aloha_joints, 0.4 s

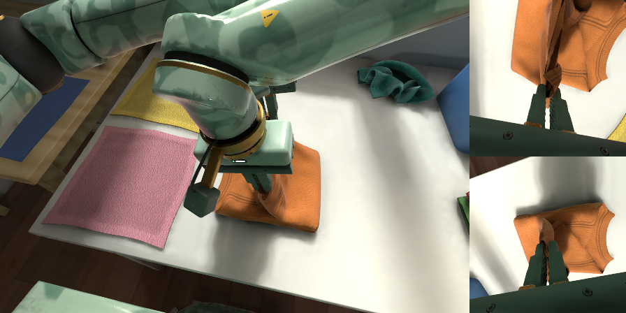R joints 135 -4 -108 110 -97 99 -107, 377 4 128, 5 -31 -95, 0 95 -31, 5. L joints 98 23 -75 101 123 -105 -70, 507 10 129, -4 -29 -96, 0 96 -29, 7. Torso joints 171. Base. Head 12 57. Camera 215 14 447, 53 11 -84, 20 -98 0
[1.712, 0.400, -1.308, 1.766, 2.149, -1.831, -1.230, 0.07, 2.350, -0.063, -1.881, 1.918, -1.694, 1.725, -1.871, 0.05, 0.171, 0.000, 0.000, 0.000, 0.202, 1.001]

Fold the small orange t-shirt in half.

[1.508, 0.556, -1.194, 1.863, 2.028, -1.684, -1.417, 0.06, 2.313, -0.295, -1.977, 1.699, -1.675, 1.814, -1.951, 0.06, 0.171, 0.000, 0.000, 0.000, 0.202, 1.001]
